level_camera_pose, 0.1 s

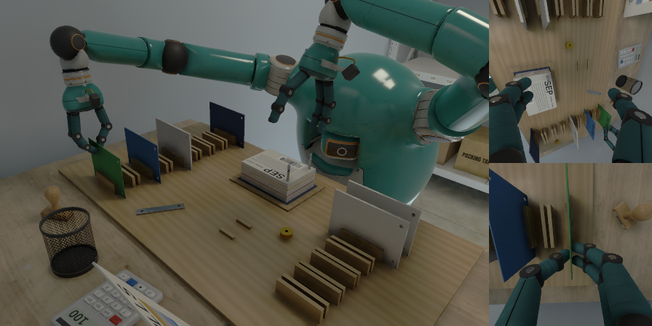R -346 406 819, 12 98 -13, -70 0 -71, 0, tips 0 -8 146, 12 9 147, -12 8 147. L 112 285 705, -30 93 -20, -74 -36 -57, 116, tips 0 67 146, 12 -66 146, -12 -66 146. Base. Camera 512, 1 48 88, 100 -2 0
R414602455512598487430500429000t500500500i500500500m500500500 L528571426470593480426464443116t500500500i500500500m500500500 B500500500

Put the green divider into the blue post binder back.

Rt500506497i500497499m500496497 L523570431463587469426451453116
